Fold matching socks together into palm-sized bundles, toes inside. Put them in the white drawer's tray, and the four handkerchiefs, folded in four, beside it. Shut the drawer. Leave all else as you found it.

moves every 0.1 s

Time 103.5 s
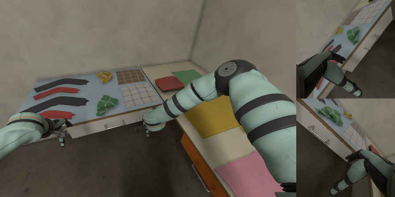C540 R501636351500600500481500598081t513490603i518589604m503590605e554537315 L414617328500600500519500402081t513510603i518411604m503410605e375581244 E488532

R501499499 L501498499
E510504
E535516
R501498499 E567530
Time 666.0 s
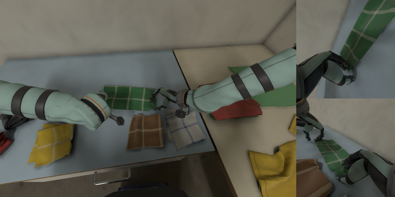C555 R509605317452587493453481586027t512520604i518559605m503559605e591518290 L455606313469595506503508400027t513480605i518441606m503441605e398545281 E495538

hold
hold
hold
R501486501500499500500t500499500i500501500m500501500 L498487500500504498500t500502500i500499500m500499500
R502475502t500498500i500502500m500502500 L496476500499508495500i500498500m500498500
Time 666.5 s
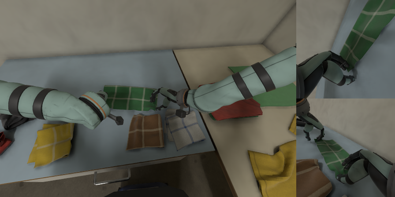C555 R509603317452587493453481586027t513520604i518559605m503559605e591517289 L455604313470595506500507400028t513481605i518440606m503440605e396544280 E495538

R503473502500499499500 L495474499498510494500t500503500i500497500
R504476502500498499500t500498500i500502500m500502500 L495477499498512495500t500502500i500498500
R505480503 L495481501498513496500t500503500i500498500m500498500
R506483504500499499500t500498500i500502500m500502500 L496484503498514497500t500502500
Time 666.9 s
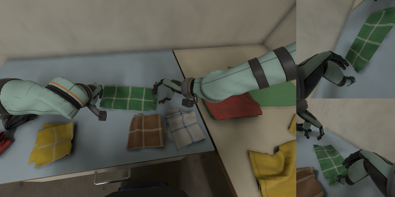C555 R511593319453588492451481585031t512517604i518561605m503561605e594509284 L453595314479597507483504402033t512483605i518438606m503438605e386539272 E495538

R507485504500499499500 L497485503499515497500t500502500i500498500m500497500
R507486504501498499500t500498500i500502500m500502500e502491493 L497486503499516496500m500498500
R508487504e501491493 L497488503498516496500t500502500i500498500m500498500
R508488503500499499500t500498500m500502500 L497489503498516497500
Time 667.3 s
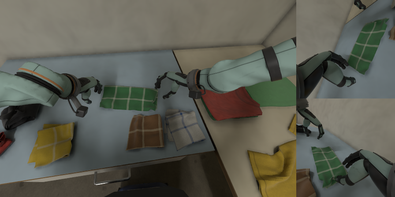C555 R514588321454588492449481584035t512516604i518563605m503563605e595504280 L452589316486599509460503408037t512485605i518436606m503436605e380537264 E495538

R509489503500499498500i500501500 L497489504498516497500t500503500i500498500m500498500
R510489504t501498500i500502500 L497489505498516496500
R509488503500499499500 L498490504498516496500t500503500i500498500m500498500
R509488503500498499500m500501500 L498490505498516497500
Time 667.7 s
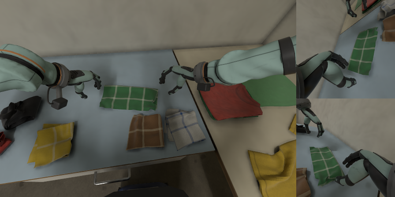C555 R518583322456589491447482583038t513514604i518565605m503565605e598503276 L451585318493599509439503421041t512488605i518434606m503434606e376535258 E495538

R509488503501498499500t500499500 L499491505498516497500i500498500m500498500
R510488503501499499500t500499500i500501500m500501500 L500491505499516497500t500502500i500498500m500498500
R511487503501499498500 L500490505499517499500
R511485503501498498500t500499500m500501500e512505492 L500490505498517500500i500498500
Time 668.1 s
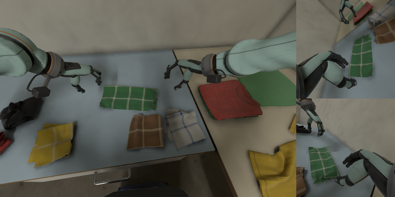C555 R523578324458590491445482582040t513513604i518566605m503565605e602502272 L451581321499600507421503438045t512490605i518432606m503432606e376535258 E495538

R512485503501498498500t500499500e516510492 L501490506498518499500m500499500
R514485504501499498500i500501500m500501500 L502490506498519499500t501501500
R513485504501499499500t500499500 L502491506498518500500
R512486503501498499500t500499500m500501500e514514494 L502492506499517500500i500499500m500499500
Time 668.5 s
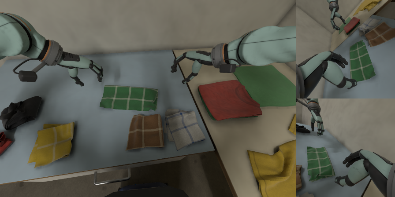C555 R528572327460591491443483580041t513512604i518566605m503566605e609506267 L452578324501600503407502462047t513490605i518431606m503431605e379537262 E495538

R511487502501498499500e512514495 L502492506499517499500t500501500
R509489502501499499500t500499500i500501500e508510497 L502493505498516499500m500499500
R506492501501499499500e505507499 L502495503499513500500t500501500m500499500
R504494500501499499500e503505500 L501496501499510500500
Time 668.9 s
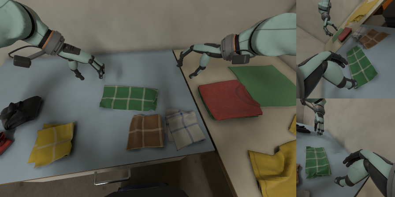C555 R533568328462592492441483578043t513512604i518567605m503567605e614510264 L453575326503600501401503485049t513491605i518430606m503430605e383539268 E495538

R502496499 L500497500499506500500
hold
hold
hold
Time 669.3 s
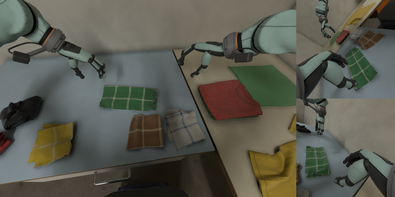C555 R533567328463592492440483578043t513512604i518567605m503567605e614511264 L453575326503600500400503490049t513491605i518430606m503430605e384540269 E495538

L506503499501501500500
L514509500501503500500e509504510
L522516501500505501500
L530521501500505500500
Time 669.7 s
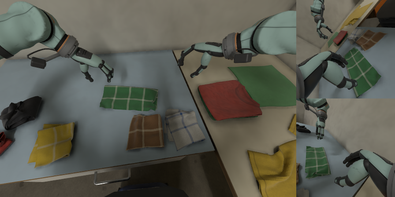C555 R533568328463592492440483578043t513511604i518567605m503567605e614511264 L460581327502600500400502496049t513491605i518430606m503430605e387542273 E495538

L533525501500505500500
L533526501500506500500
L529525500501505500500
L523523499501503500500
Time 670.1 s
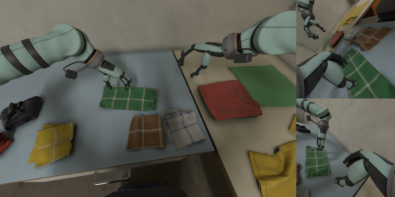C555 R533568328463592492440483578043t513511604i518567605m503567605e614511264 L474593328502600500400502504049t513491605i518430606m503430605e396549280 E495538

L519522498500503499500
L517522499
L514521499501502500500
L510518499
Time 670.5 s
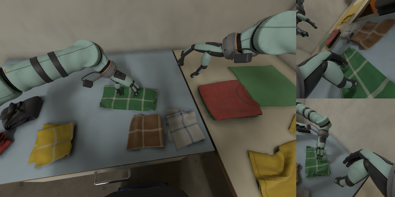C555 R533568328463592492440483578043t513511604i518567605m503567605e614511264 L481603328502600500400502507049t513491605i518430606m503430605e402556283 E495538

L504514499
L501511498e503505501
L499507499
L499504499
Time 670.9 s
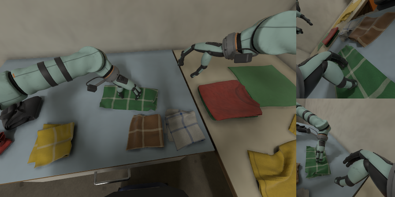C555 R533567328463592492440483578043t513511604i518567605m503567605e614511264 L482607328502600500400502507049t513491605i518430606m503430605e403558284 E495538

hold
L499503499
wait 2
Lt500498500i500501500m500502500
Lt500494500i500503500
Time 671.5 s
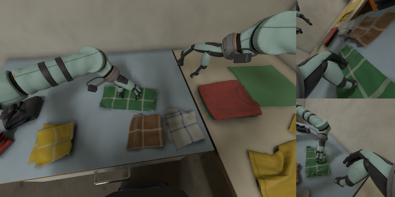C555 R533568328463592492440483578043t513511604i518567605m503567605e614511265 L482607328502600500400502507049t513492604i518430606m503430605e403558284 E495538

Lt501488499i499507499m500504499
Lt501484498i499509499m500505499
Lt501482498i499509499m500506499
Lt501485498i500508499m500506499
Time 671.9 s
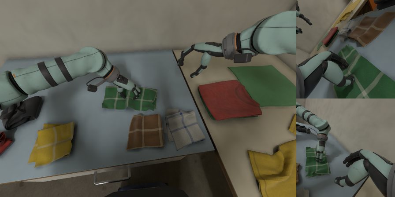C555 R533568328463592492440483578043t513511604i518567605m503567605e614511264 L482607328502600500400502507029t513479603i517439605m503436604e403558284 E495538

Lt501492500m500505500
L499502499t500499500i500503500m500504500
Lt500502501
L499502499500500499500t500504501i500499501m500501501
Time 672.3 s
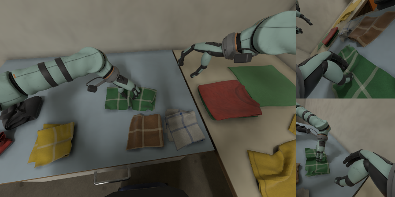C555 R533567328463592492440483578043t513511604i518567605m503567605e614511264 L482608328503600500400503507020t513474603i517443604m503440604e403558284 E495538

Lt500506502i500498501
Lt499507502i501497501
Lt499505502i501499501m500502501
L498502499500500499500t500501501i500501500m500501500
Lt500496499i500505499m500503499
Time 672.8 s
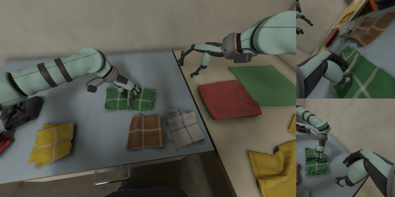C555 R533568328462592492440483578043t513511604i518567605m503567605e614511265 L482607328504600500400504507020t513474603i518442605m503441605e403559284 E495538

Lt501489497i500510497m500505498
L499503499499500499500t501484495i500512497m500506498
Lt502479492i499515495m500508498
L499501499500500499500t502481491i499513495m500508498
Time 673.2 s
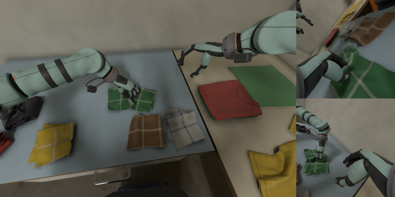C555 R533567328463592492440483578043t513511604i518567605m503567605e614511264 L482608328505600500400505507001t514463601i517451603m503448603e403559283 E495538

Lt502483492i499513495m500507498
L499500499500500499500t502482491i500514494
Lt503481490i500516494m501506498
L499501499500500499500m501507498
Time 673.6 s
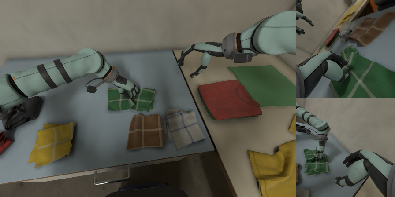C555 R533567328463592492440483578043t513511604i518567605m503567605e614511264 L482608328507600500400507507000t515463601i520451604m503450603e403560283 E495538

L499501499500500499500t502480489i497517493
L499501499500500499500t501478489i496517493m500508497
L498501499500500499500t502478488i497518492m500508497
L498501499500500499500
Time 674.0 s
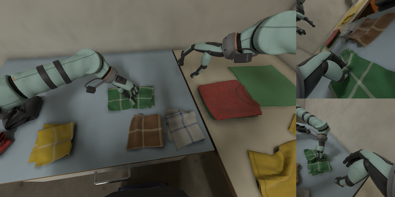C555 R533567328463592492440483578043t513511604i518567605m503567605e614511264 L482608328509600500401509508000t512463601i514451604m503452604e402561283 E495538

Lt505477488i503519492m501508497
L499501499i502520491
Lt504477487
Lt504476487m500509496
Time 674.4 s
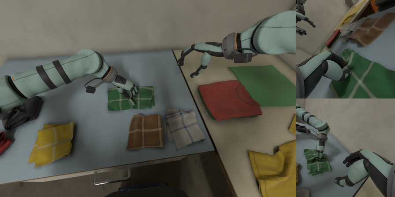C555 R533567328463592492440483578043t513511604i518567605m503567605e614511264 L482608328509600500401509507000t514463602i518451605m505452604e402561283 E495538

Li499520491
L499499499
L499496499500500501500t503476486
L499491499i500521490
L500486498500500501500t504475486
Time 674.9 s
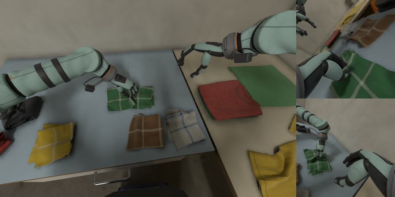C555 R533567328463592492440483578043t513511604i518567605m503567605e614511264 L481605328508600499401508507000t513463602i517451605m504452604e402560282 E495538

L500483498500500502500
L500482499500500502500
L500480499500499502500m499509496
L499477498500498502500
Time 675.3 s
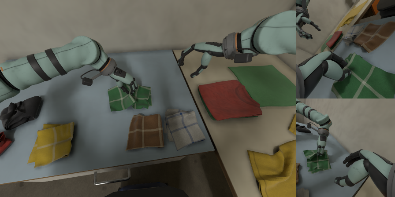C555 R533567328463592492440483578043t513511604i518567605m503567605e614511264 L481597328505600500400505506000t513463602i517451605m504452604e402554284 E495538

L499473498500498501500
L499469497500497501500m501509495
L498467497500497502500i499522489
L498467497500497502500
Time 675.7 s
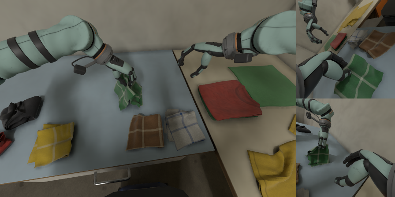C555 R533567328463592492440483578043t513511604i518567605m503567605e614511264 L481584327502600500400502502000t514463602i517451605m504453604e401546283 E495538

L499469497500497501500i499522490
L499473498500497501500e501482500
L499480498500498501500
L499486498500498501500t503474485i499522489
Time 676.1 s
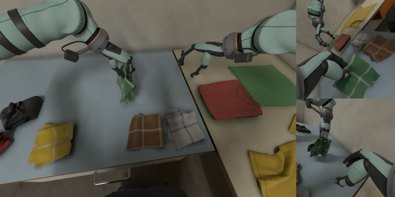C555 R533567328463592492440483578043t513511604i518567605m503567605e614511264 L480574326501600500400501498000t514463603i517452605m504453604e400538283 E495538

L499492498m500509496
hold
hold
hold
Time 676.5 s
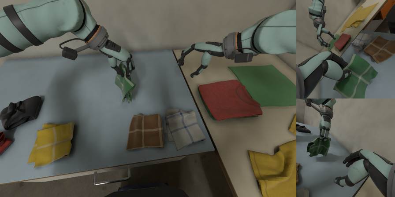C555 R533567328463592492440483578043t513511604i518567605m503567605e614511264 L480573326500600500400500497000t514463603i518452605m503453605e400537283 E495538

L500498499
hold
hold
hold
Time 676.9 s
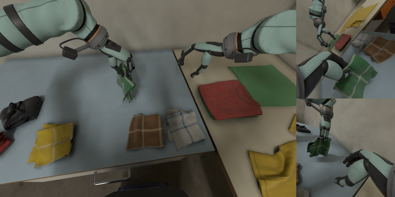C555 R533567328463592492440483578043t513511604i518567605m503567605e614511264 L480573326500600500400500497000t514463603i518452605m503453605e400537283 E495538

hold
hold
hold
hold
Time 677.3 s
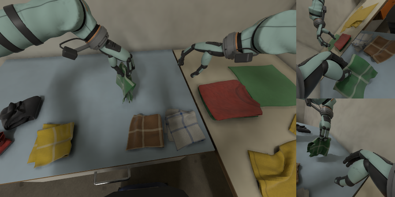C555 R533567328463592492440483578043t513511604i518567605m503567605e614511264 L480573326500600500400500497000t514463603i518452605m503453605e400537283 E495538

hold
hold
hold
hold
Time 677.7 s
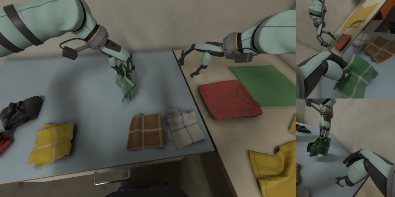C555 R533567328463592492440483578043t513511604i518567605m503567605e614511264 L480573326500600500400500497000t514463603i518452605m503453605e400537283 E495538

hold
hold
hold
hold
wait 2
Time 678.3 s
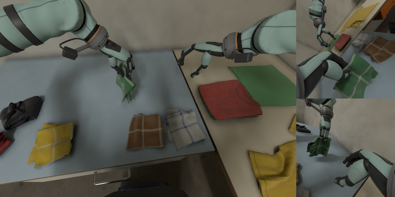C555 R533567328463592492440483578043t513511604i518567605m503567605e614511264 L480573326500600500400500497000t514463603i518452605m503453605e400537283 E495538

L493498494
L486497488
L478495481
L471494475500501500500
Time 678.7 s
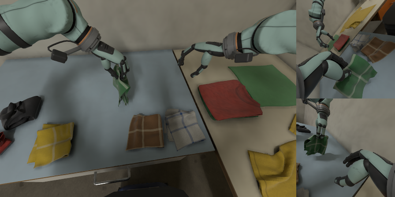C555 R533567328462592492440483578043t513511604i518567605m503567605e614511264 L475572321500600500400500497000t514463603i518452605m503453605e394537278 E495538

L466495471
L465495469
L468497471499501500500
L472498473
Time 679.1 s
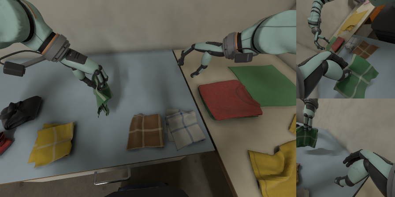C555 R533567328463592492440483578043t513511604i518567605m503567605e614511264 L460571309501600501400501498000t514464603i518452605m503453605e381535265 E495538

L475499474499502500500
L476500475
L477500476499502501500
L479501477
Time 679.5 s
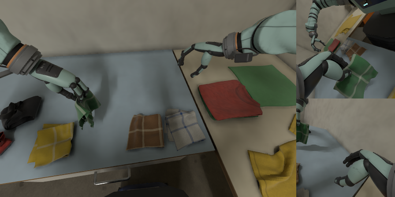C555 R533567328463592492440483578043t513511604i518567605m503567605e614511264 L450571299500600501400500500000t514464603i518452605m503453605e373533251 E495538

L483502480499502500500
L487502484
L491503488
L495504491
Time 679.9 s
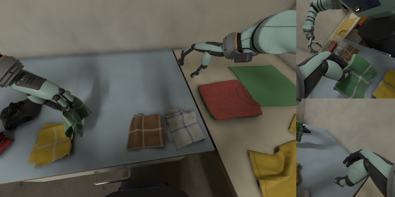C555 R533567328463592492440483578043t513511604i518567605m503567605e614511264 L444573292501600500400501502000t514464603i518452605m503453605e370531242 E495538

L498505493
L499506495
L500508496500501501500
L501509498500501503500e500501504
